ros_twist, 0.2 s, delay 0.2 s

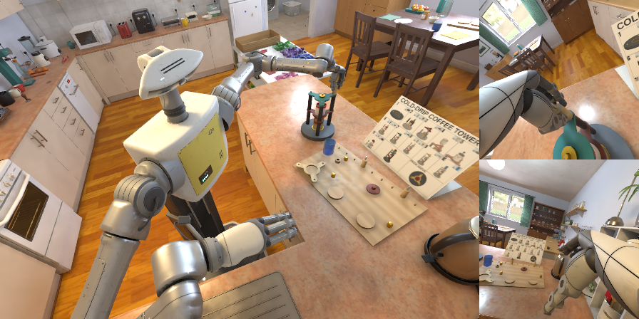R 410 -167 416, 18 61 -77, 74 43 52, 104, tips 9 -10 133, 25 112 135, 7 113 135, -11 113 131. L 408 798 284, 1 1 -100, -49 -87 -2, 15, tips 16 -34 133, 27 -65 135, 7 -66 135, -11 -46 60. Base. Camera 529 -396 927, -40 58 -71, 88 45 -13

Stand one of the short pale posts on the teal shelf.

right_twist: {linear: {x: 0.000, y: 0.000, z: 0.000}, angular: {x: 0.00, y: 0.00, z: 0.00}}
right_gripper: {position: 0.104}
right_thumb: {thumb_x: 0.000, thumb_y: 0.000, thumb_z: 0.000}
right_index: {index_x: 0.000, index_y: 0.000, index_z: 0.000}
right_middle: {middle_x: 0.000, middle_y: 0.000, middle_z: 0.000}
right_ring: {ring_x: 0.000, ring_y: 0.000, ring_z: 0.000}
left_twist: {linear: {x: -0.002, y: 0.001, z: 0.019}, angular: {x: 0.00, y: 0.00, z: 0.00}}
left_gripper: {position: 0.022}
left_thumb: {thumb_x: -0.007, thumb_y: 0.026, thumb_z: 0.001}
left_index: {index_x: -0.005, index_y: -0.028, index_z: 0.001}
left_middle: {middle_x: 0.001, middle_y: -0.028, middle_z: 0.002}
left_ring: {ring_x: 0.000, ring_y: 0.000, ring_z: 0.000}
cmd_vel: {linear: {x: 0.000, y: 0.000}, angular: {z: 0.00}}
